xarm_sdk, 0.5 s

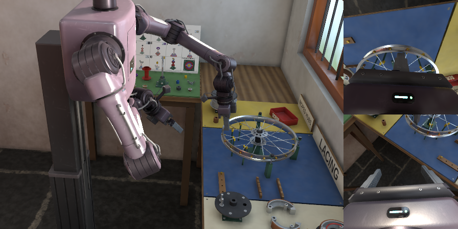R 259 158 171, 49 44 -75, 67 -74 0, 110. L 500 262 106, 17 -3 -98, 20 98 0, 0. Base. Camera 315 -1125 952, -3 87 -50, 100 6 4
right.set_servo_cartesian([258.8, 158.4, 171.1, -179.9, -41.0, 41.9])
right.set_gripper_position(848)
left.set_servo_cartesian([500.3, 261.9, 106.0, 179.8, 10.2, 168.6])
left.set_gripper_position(0)
base.move(0.0, 0.0, 0.0)

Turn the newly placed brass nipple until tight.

right.set_servo_cartesian([259.0, 158.2, 171.0, -179.9, -41.0, 41.9])
left.set_servo_cartesian([500.6, 262.4, 105.9, 179.9, 10.1, 169.1])
left.set_gripper_position(100)
base.move(0.0, 0.1, 0.0)
